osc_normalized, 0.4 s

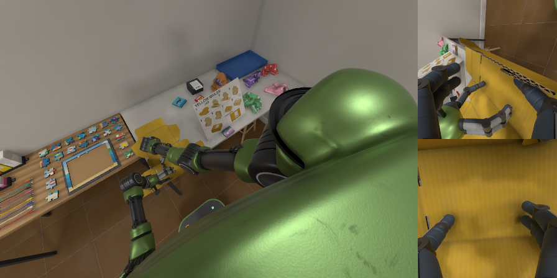R 516 -51 20, -26 3 -96, 2 100 3, 100, tips 0 -59 146, 12 58 147, -12 58 146. L 420 5 76, -2 -85 -53, 2 53 -85, 80, tips 0 49 145, 12 -48 147, -12 -48 147. Base. Camera 80 -40 926, 41 -30 -86, -59 -80 0

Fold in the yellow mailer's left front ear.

[0.000, 0.000, 0.000, 0.000, 0.000, 0.000, -0.68, 0.000, 0.000, 0.000, 0.000, 0.000, 0.000, 0.000, 0.000, 0.000, 0.072, 0.045, 0.012, 0.000, 0.000, 0.000, -0.26, 0.000, 0.000, 0.000, 0.000, 0.000, 0.000, 0.000, 0.000, 0.000, 0.000, 0.000, 0.000]
